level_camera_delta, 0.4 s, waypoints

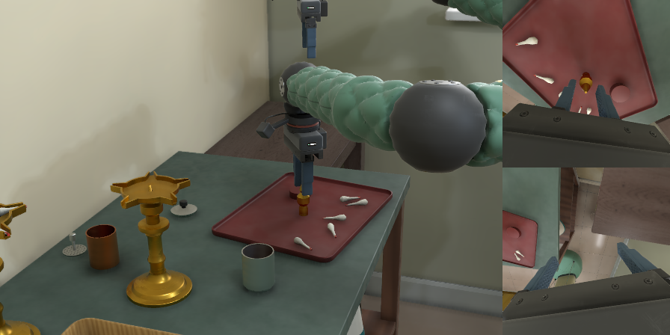R 129 378 1718, 0 100 0, -3 0 100, 110. L 85 567 1305, 0 100 0, -25 0 97, 38. Camera 1457, -1 37 93, 100 4 0

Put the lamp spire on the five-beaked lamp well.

R500500500500500500500 L500536499500500500500
